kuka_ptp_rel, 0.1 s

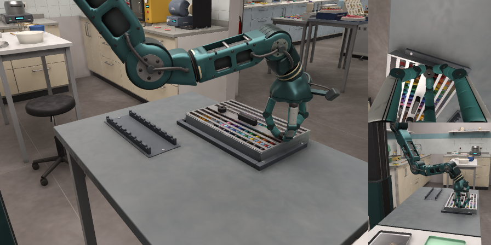R joints 24 25 79 9 -64 166, 549 -194 54, 1 0 -100, -98 20 -1, 21, tips 0 -18 152, 15 8 152, -18 10 153. Torso joints 819. Base. Camera -57 -603 402, 53 74 -42, 81 -59 -2

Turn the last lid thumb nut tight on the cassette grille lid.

GRIP(21.8)
SET_thumb({thumb_x 0.0, thumb_y -1.0, thumb_z 0.4})
SET_index({index_x 0.5, index_y 1.3, index_z 0.6})
